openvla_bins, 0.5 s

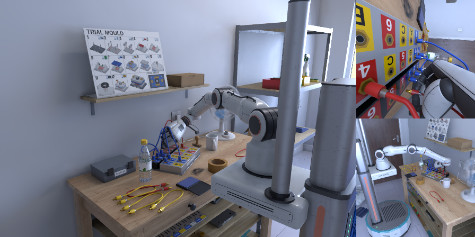R -104 164 1611, -80 54 25, -9 30 -95, 0, tips 22 51 153, 27 80 156, 9 64 89, -14 61 80, -31 59 73. Base. Camera 641, 0 -97 -25

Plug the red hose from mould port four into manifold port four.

131 139 130 113 130 130 0 128 128 128 128 128 128 128 128 128 128 128 128 128 128 128 128 128 128
